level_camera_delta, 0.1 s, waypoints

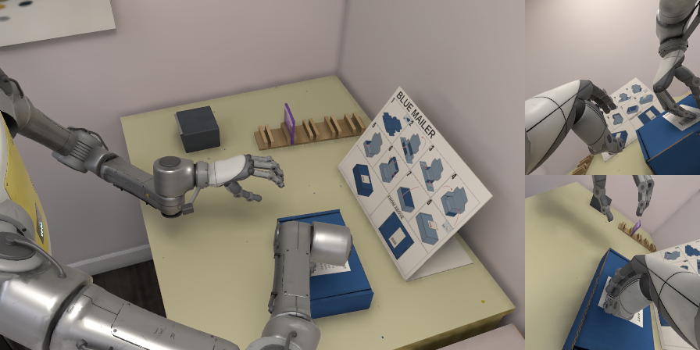R 108 985 692, 0 100 -4, -6 4 100, 16, tips 16 34 134, 25 66 135, 7 66 135, -11 67 132. L 17 894 842, 74 67 8, -67 74 -7, 59, tips 12 -13 134, 24 -88 135, 7 -89 135, -11 -89 131. Base. Camera 1074, 0 71 71, 100 -1 0

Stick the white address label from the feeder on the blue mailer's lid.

R503493519500500500501t500501500i500500500m500500501 L500501500500500500501t500500500i500500500m500500500r500499500 B500500500
